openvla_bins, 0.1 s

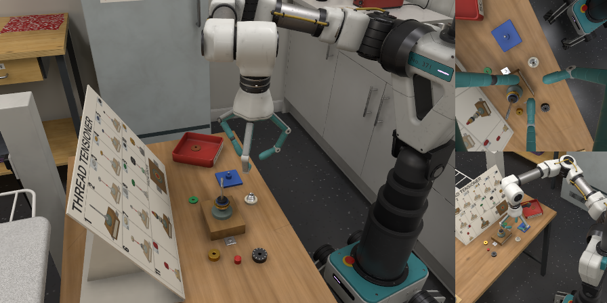R 51 38 856, -1 81 58, 74 39 -54, 42, tips 0 -27 167, 24 14 167, -24 14 167. Camera 640, 1 -81 -58

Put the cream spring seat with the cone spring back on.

129 138 136 128 128 128 62 128 128 128 128 128 128 128 128 128
